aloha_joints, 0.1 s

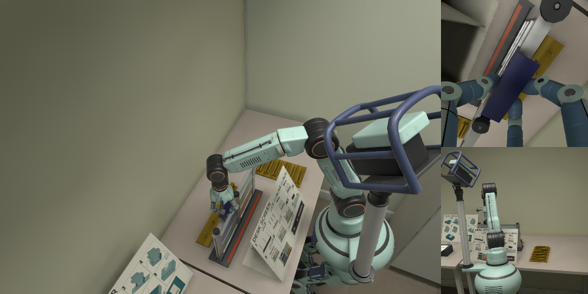R joints -19 12 92 -2 69 30, 437 148 273, -4 1 -100, 98 -20 -4, 24, tips 0 -27 147, 14 9 144, -14 9 144. Torso joints 224. Base. Camera 213 721 1266, 24 -65 -72, -96 -27 -8
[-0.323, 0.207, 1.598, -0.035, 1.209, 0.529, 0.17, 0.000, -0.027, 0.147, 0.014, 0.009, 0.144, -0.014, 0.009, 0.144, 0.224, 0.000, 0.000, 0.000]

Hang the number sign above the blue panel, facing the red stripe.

[-0.326, 0.208, 1.613, -0.040, 1.189, 0.534, 0.06, 0.000, -0.007, 0.138, 0.013, -0.004, 0.141, -0.013, -0.004, 0.140, 0.224, 0.000, 0.000, 0.000]
